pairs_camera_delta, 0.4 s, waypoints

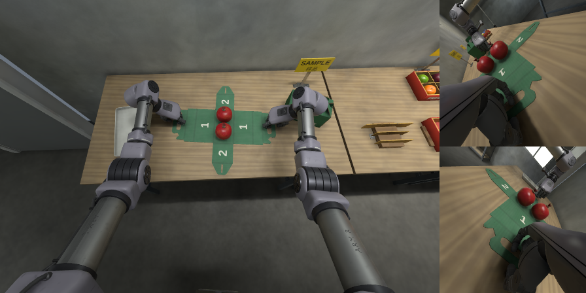R 254 -96 837, 7 25 97, -100 -3 8, 12, tips 15 27 108, 23 65 109, 5 44 75, -11 40 67, -27 37 60. L -215 -118 846, -6 24 97, -100 -7 -4, 13, tips 16 -27 108, 23 -66 109, 5 -43 74, -11 -40 66, -27 -37 60. Base. Head 3 69. Camera 744, 0 -36 -93

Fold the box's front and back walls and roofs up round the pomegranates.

R: position x=+9 y=+1 z=-1 rotation rx=+0.5 ry=+0.9 rz=+0.2 grip=+1 thumb thumb_x=+0 thumb_y=+0 thumb_z=+0 index index_x=+0 index_y=+2 index_z=+2 middle middle_x=+0 middle_y=+0 middle_z=+0 ring ring_x=+0 ring_y=+0 ring_z=-1 little little_x=+0 little_y=-1 little_z=-1 | L: position x=-9 y=+0 z=+0 rotation rx=+0.0 ry=-0.7 rz=+0.0 grip=+1 thumb thumb_x=+0 thumb_y=+1 thumb_z=+0 index index_x=+0 index_y=-1 index_z=+2 middle middle_x=+0 middle_y=+0 middle_z=+1 ring ring_x=+0 ring_y=+0 ring_z=+0 little little_x=+0 little_y=+1 little_z=-1 | base forward=+0 left=+0 turn_left=+0.0
